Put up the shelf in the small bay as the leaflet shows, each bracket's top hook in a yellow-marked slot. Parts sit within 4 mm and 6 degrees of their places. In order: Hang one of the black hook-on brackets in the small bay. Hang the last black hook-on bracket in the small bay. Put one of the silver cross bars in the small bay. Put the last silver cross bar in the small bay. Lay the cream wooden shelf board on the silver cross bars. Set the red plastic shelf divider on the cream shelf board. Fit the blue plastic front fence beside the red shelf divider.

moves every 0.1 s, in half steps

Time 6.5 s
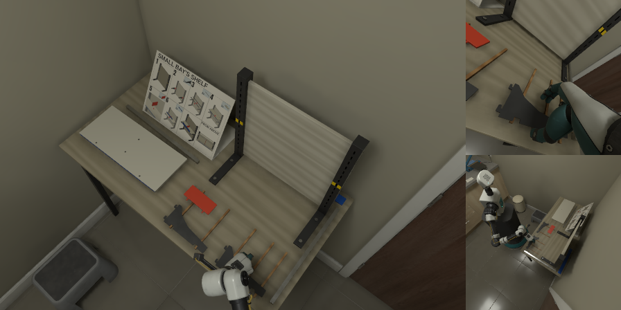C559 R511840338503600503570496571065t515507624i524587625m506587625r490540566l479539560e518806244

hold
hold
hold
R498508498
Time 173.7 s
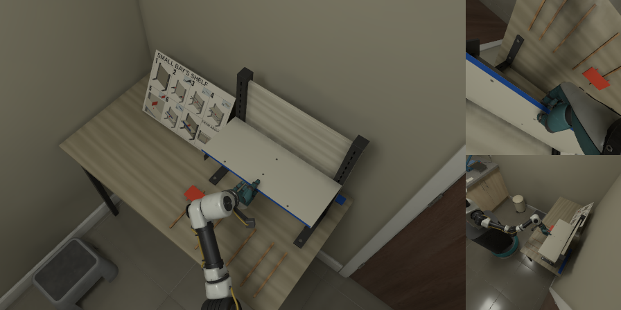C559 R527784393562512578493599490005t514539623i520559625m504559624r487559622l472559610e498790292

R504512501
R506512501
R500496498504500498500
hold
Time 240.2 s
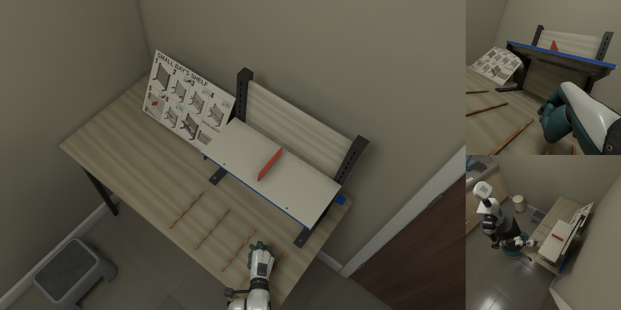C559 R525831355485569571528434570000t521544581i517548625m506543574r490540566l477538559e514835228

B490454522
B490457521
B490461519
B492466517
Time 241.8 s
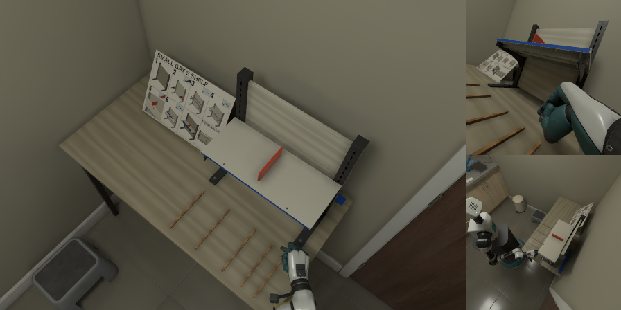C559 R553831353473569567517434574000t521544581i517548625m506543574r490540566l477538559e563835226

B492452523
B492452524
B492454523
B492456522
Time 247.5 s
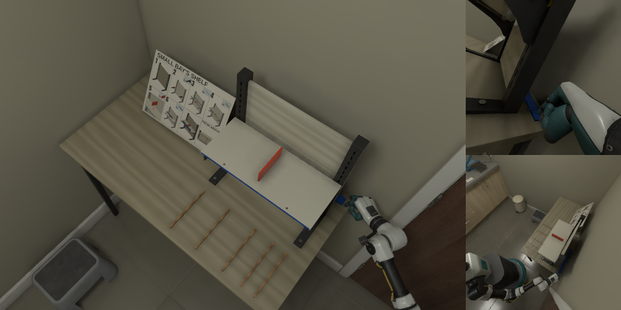C559 R618841399465583544479447582000t521544581i517548625m506543574r490540566l477538559e653827280

R500494498
hold
hold
hold
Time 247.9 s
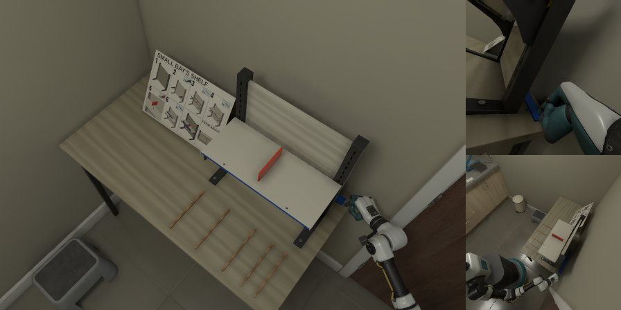C559 R618840399465583544479447582000t521544581i517548625m506543574r490540566l477538559e653827280

R487502508
R476506517
R471508524
R471508526
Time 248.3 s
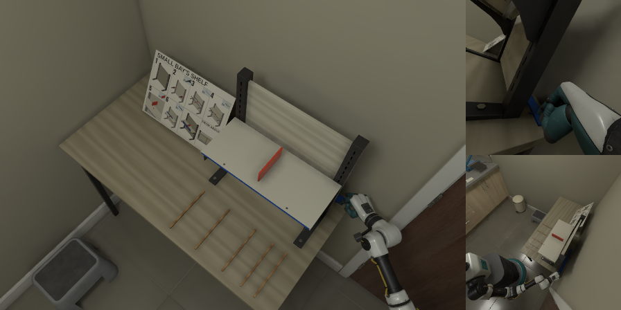C559 R614842403465583544479447582000t521544581i517548625m506543574r490540566l477538559e648827283

R471508526
R471508524
R470510522
R472512522
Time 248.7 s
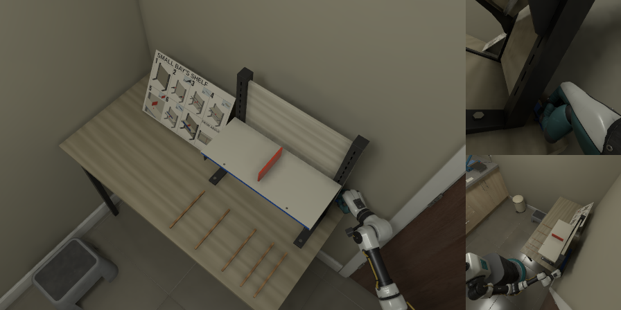C559 R608845408465583544479447582000t521544581i517548625m506543574r490540566l477538559e641825288

R476516517
R483520510
R490520503
R498516498
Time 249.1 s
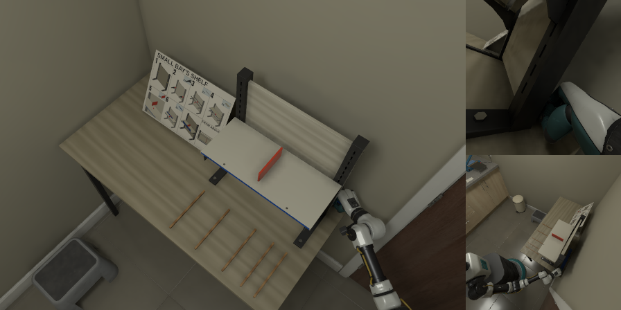C559 R605849411465583544479447582000t521544581i517548625m506543574r490540566l477538559e636824290

R506506499
R510500501
R512496499
R509496495
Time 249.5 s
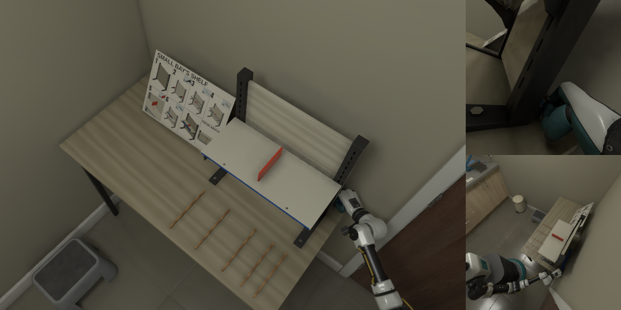C559 R607850411465583544479447582000t521544581i517548625m506543574r490540566l477538559e637823291

R511496489
R514496486
R520496481
R524496479
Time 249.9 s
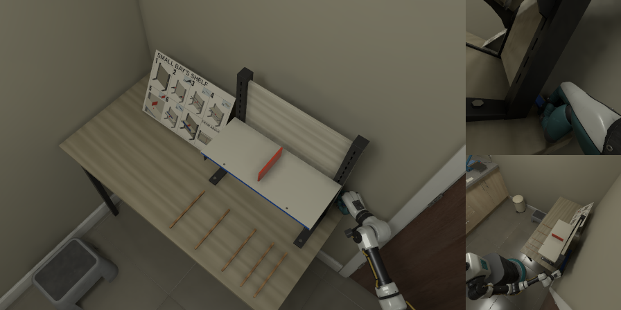C559 R610850408465583544479447582000t521544581i517548625m506543574r490540566l477538559e640825288

R527496474
R533496472
R534496467
R534496464
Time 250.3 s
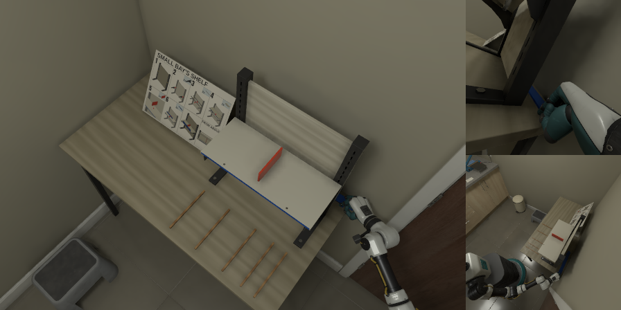C559 R617850403465583544479447582000t521544581i517548625m506543574r490540566l477538559e648827283

R531496460
R529498458
R527498458
R527500458
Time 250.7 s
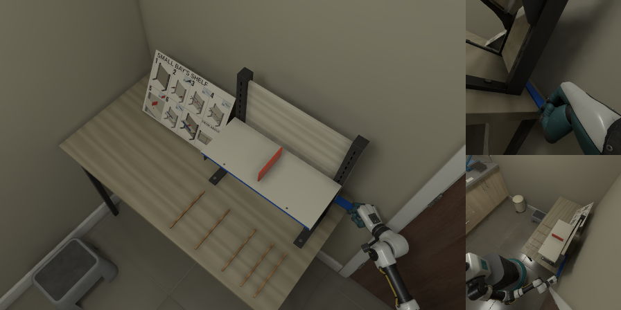C559 R623851395465583545479447582000t521544581i517548625m506543574r490540566l477538559e657828276

R527502458
R527500458
R527498458
R527496458
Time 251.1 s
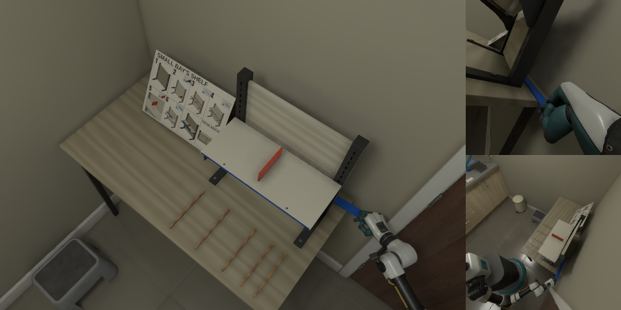C559 R629851387465583544479447582000t521544581i517548625m506543574r490540566l477538559e666827268

R527496460
R525496461
R522498465
R517496472
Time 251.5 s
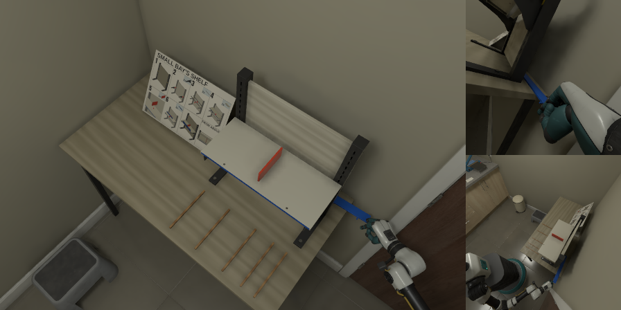C559 R634851380465583544479447582000t521544581i517548625m506543574r490540566l477538559e675825262

R513496478
R508496483
R499496490
R491492495
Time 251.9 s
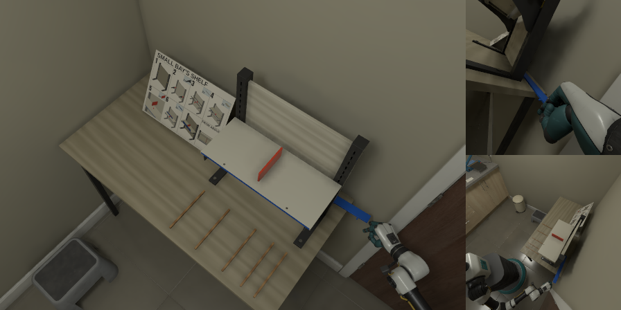C559 R635851377465583544479447582000t521544581i517548625m506543574r490540566l477538559e679823259

R492482499
R496470499
R500460498
R500456498
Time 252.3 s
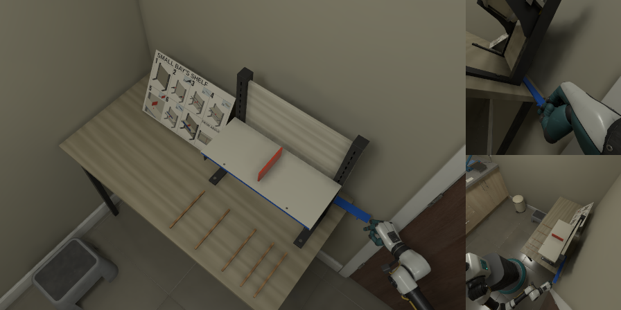C559 R635845377465583544479447582000t521544581i517548625m506543574r490540566l477538559e680822259

R498466498
hold
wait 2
Rt500500502i500503501
Rt499498517i499517504m499501511r500499505l501500501
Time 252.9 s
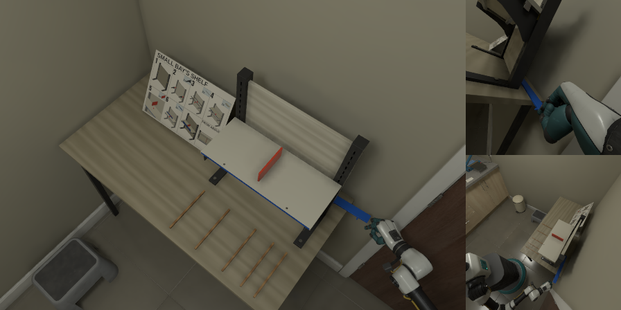C559 R634843377465583544479447582000t521544581i517548625m506543574r490540566l477538559e682820260

Rt497481538i500536504m499509531r499501524l501497514
Rt495458541i502546500m498538547r497527550l499511539
Rt495447525i501540496m499560538r496554550l495543547
Rt497461507i503526495m499553519r498564529l493566528
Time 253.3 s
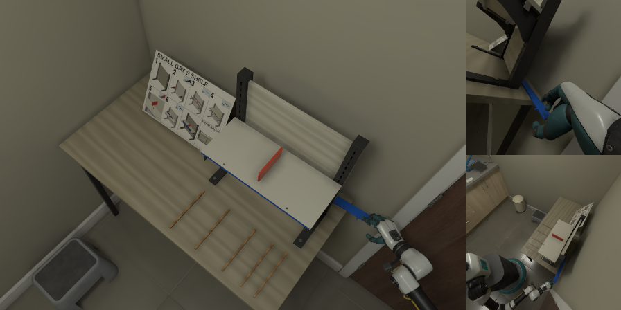C559 R634843377465583544479447582059t516509625i518591628m505575622r488561616l477548598e682820260

Rt499480498i503515496r500538507l496552507
Rt499492499m500510500r501518498l498528494
Rr500508499l500510495
Rr500506499
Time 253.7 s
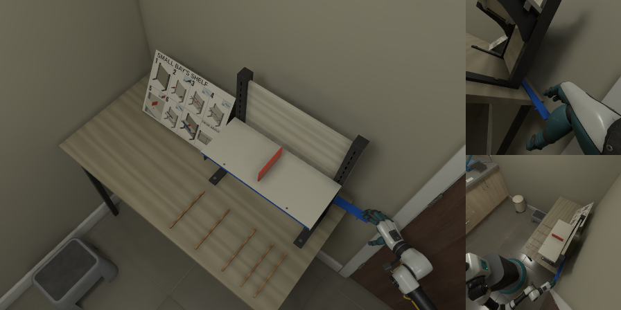C559 R634843377465583544479447582096t515488623i521602625m504606625r488604622l472602604e682820260

hold
hold
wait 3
R501494496503496490500t500518502i500490500m500488500r500488500l501491505
R505490491507492477500
